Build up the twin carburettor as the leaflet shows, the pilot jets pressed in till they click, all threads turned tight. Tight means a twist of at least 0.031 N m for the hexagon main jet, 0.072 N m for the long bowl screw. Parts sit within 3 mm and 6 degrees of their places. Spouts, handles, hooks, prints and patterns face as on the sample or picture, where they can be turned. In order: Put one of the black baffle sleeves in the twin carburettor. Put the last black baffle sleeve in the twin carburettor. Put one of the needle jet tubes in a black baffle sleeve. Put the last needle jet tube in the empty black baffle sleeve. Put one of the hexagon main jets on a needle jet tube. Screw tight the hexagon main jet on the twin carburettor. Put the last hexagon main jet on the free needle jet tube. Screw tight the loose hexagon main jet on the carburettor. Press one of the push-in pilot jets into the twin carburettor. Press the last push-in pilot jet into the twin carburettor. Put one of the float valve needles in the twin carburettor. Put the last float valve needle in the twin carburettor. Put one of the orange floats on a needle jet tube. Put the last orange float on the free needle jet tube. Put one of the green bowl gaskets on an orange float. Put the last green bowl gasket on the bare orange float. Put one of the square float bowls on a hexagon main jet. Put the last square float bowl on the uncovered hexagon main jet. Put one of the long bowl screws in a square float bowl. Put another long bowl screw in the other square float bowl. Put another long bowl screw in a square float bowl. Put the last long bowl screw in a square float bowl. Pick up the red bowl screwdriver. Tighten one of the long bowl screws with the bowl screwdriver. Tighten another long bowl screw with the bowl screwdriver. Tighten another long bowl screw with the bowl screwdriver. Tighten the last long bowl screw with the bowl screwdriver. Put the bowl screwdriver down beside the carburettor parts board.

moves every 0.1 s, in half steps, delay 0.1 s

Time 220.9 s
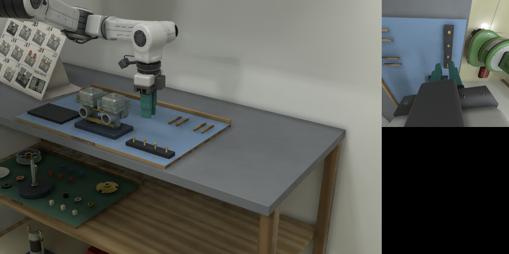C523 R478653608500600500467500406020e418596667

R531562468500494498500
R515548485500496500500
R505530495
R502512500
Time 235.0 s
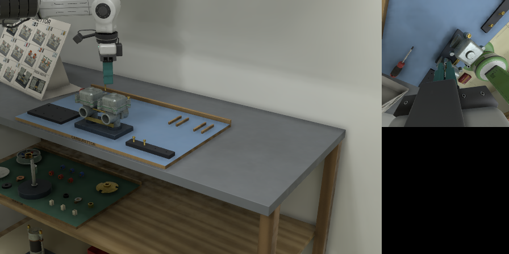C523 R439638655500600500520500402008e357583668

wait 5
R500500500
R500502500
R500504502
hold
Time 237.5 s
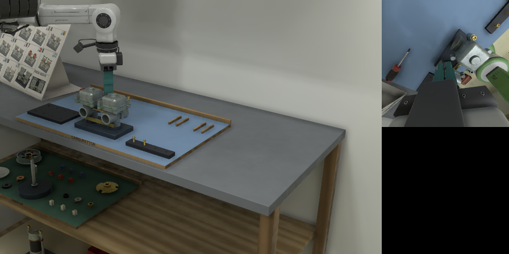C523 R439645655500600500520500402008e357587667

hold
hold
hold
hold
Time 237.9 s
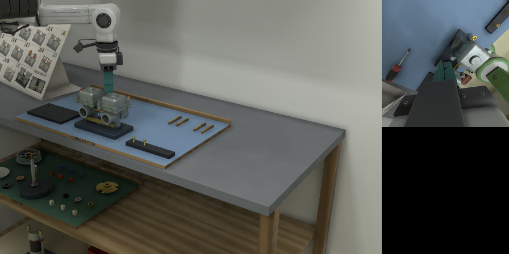C523 R439645655500600500520500402008e357587667

hold
R500500502500500500510
R500500502500500500506
hold
hold
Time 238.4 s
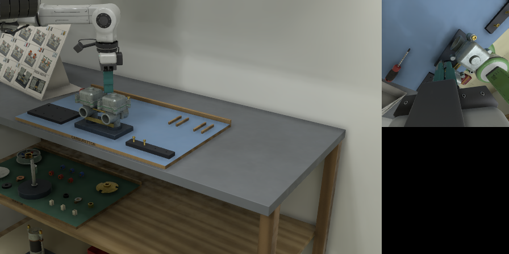C523 R439645655500600500521500402016e357587667

hold
hold
R500494500
R500482500
R501466494500502500500
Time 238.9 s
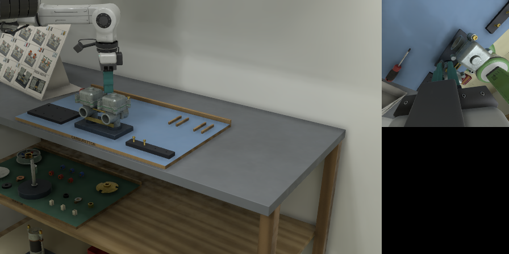C523 R439643656500600500521500402014e357586667

R509448486500504500500
R520446472500510500506
R533468452500516500500
R545496434500522500500
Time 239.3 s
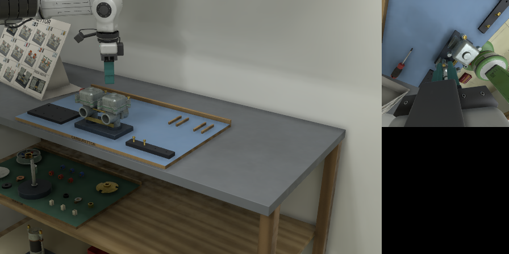C523 R442635651500600500515500401014e363583671

R551520423500526500500
R552534419500528500500e591522513
R554540419500528500500e594526508
R554542421500528500500e598530500
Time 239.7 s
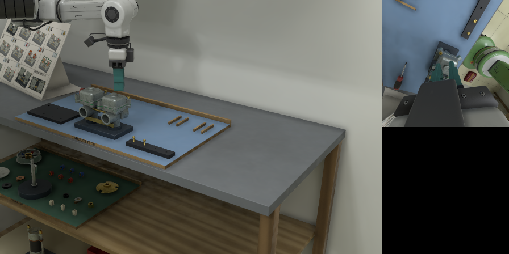C523 R454640633500600500494500400020e382587674

R552544421500526500500e597532494
R551548423498526500500
R548556428498524500500
R539560441500520498500
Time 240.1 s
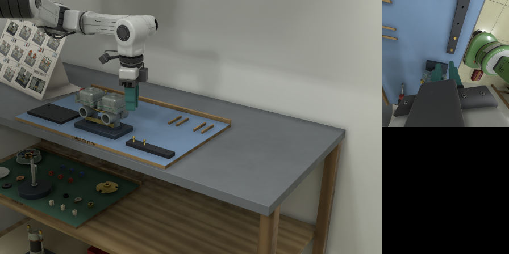C523 R465651617499600500475500403020e402595671

R525560460500514498500
R512550480
R506532493500502500500
R502514498
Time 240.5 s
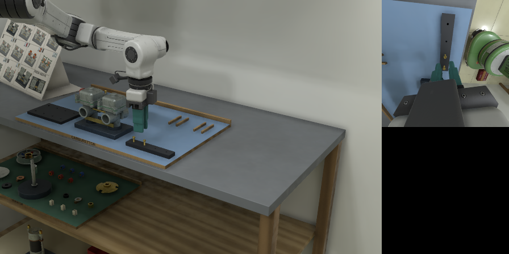C523 R468661612500600500469500405020e407600668

R500504500
hold
hold
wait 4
R500506500
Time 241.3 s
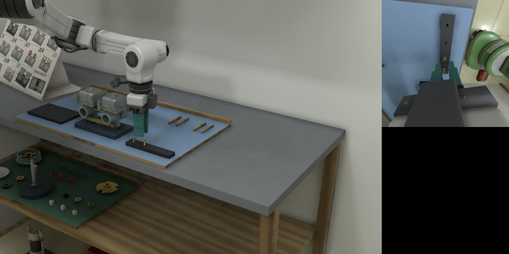C523 R468662612500600500469500405020e407601668

R500514500
R500522500
R500524500
R500518500
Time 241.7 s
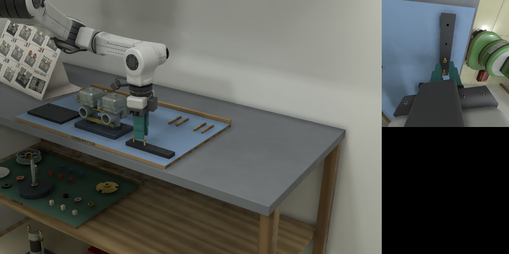C523 R468666612500600500469500405020e407602667

R500510500
hold
hold
R500500500500500500480
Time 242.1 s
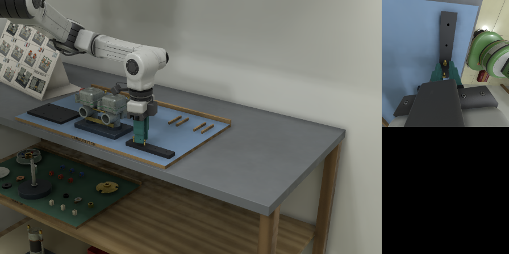C523 R468668612500600500469500405020e406603666

hold
hold
hold
hold
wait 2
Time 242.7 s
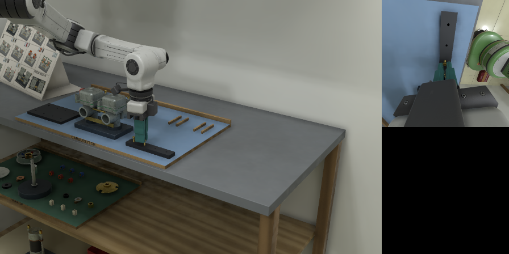C523 R468668612500600500469500405008e406603666

hold
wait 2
R498484500
R498466500e506480509
R493440505500498500500
